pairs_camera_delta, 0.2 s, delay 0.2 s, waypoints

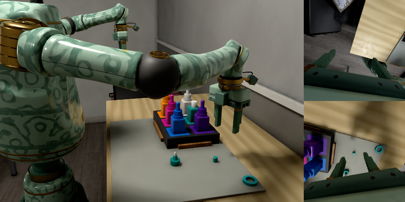R 226 75 752, 3 95 33, 61 24 -75, 54. L -154 -247 1320, 3 94 33, 24 31 -92, 110. Base. Camera 449, -2 -94 -33

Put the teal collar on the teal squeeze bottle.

R: position x=+28 y=+76 z=-62 rotation rx=-0.6 ry=-15.7 rz=-5.6 | L: position x=+0 y=+0 z=-1 rotation rx=+0.1 ry=-0.2 rz=+0.5 | base forward=-1 left=+0 turn_left=+0.0
